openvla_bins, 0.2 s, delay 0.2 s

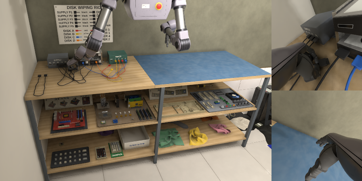R 288 -427 1972, -3 88 48, 8 -47 88, 96, tips 15 -12 123, 26 105 124, 5 106 125, -16 106 122, -40 102 103. L -533 -174 1846, 0 79 62, 100 6 -7, 0, tips 16 -37 108, 21 -52 110, 5 -43 74, -11 -40 66, -27 -38 60. Base. Camera 736, 3 -88 -47

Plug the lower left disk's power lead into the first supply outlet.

128 128 128 128 128 128 255 128 128 128 128 128 128 128 128 128 128 128 128 128 128 128 128 128 128 128 128 128 1 129 126 126 127 131 125 128 128 126 128 128 126 128 128 126 128 128 128
